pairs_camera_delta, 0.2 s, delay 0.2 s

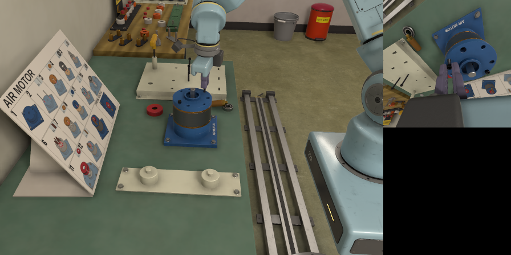R 38 -129 952, -2 80 60, -28 57 -77, 8. Base. Camera 574, 2 -81 -58

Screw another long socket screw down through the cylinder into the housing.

position x=+0 y=+12 z=+9 rotation rx=+0.1 ry=-2.3 rz=-1.6 grip=-8 | base forward=+0 left=+0 turn_left=+0.0
